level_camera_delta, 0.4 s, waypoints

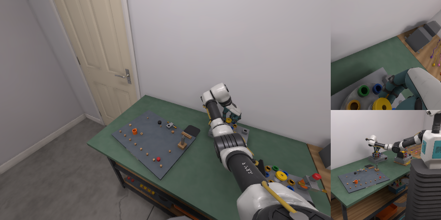R 385 532 573, 0 100 0, 99 0 -16, 26, tips 15 26 124, 24 67 125, 5 67 125, -10 42 56, -22 42 51. Base. Head -22 38. Camera 1524, 0 62 78, 100 0 0

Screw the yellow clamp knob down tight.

R500499499499508500509t500494500i500506500m500506500r500499500l501499501 B500500500
